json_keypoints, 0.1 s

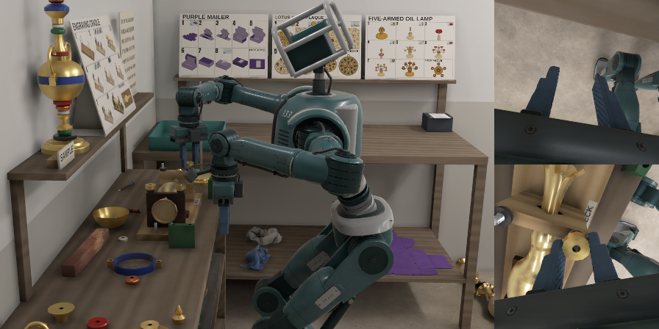R 420 -64 897, 0 -1 -100, -84 -54 1, 27. L 279 402 861, 0 0 -100, 0 -100 0, 40. Base. Camera 180 1933 1420, 3 -97 -25, -100 -3 1
{"right": {"points": [419.9, -62.8, 1016.6, 439.6, -51.1, 896.5, 399.6, -76.7, 896.8]}, "left": {"points": [279.5, 401.9, 980.9, 279.2, 371.9, 860.9, 279.0, 431.7, 860.8]}, "base": [0.0, 0.0, 0.000]}

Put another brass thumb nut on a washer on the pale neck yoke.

{"right": {"points": [420.6, -63.8, 1014.7, 429.7, -61.3, 894.6, 410.5, -68.3, 894.8]}, "left": {"points": [279.7, 401.8, 980.9, 279.4, 371.8, 861.0, 279.2, 431.7, 860.9]}, "base": [0.0, -0.2, 0.000]}
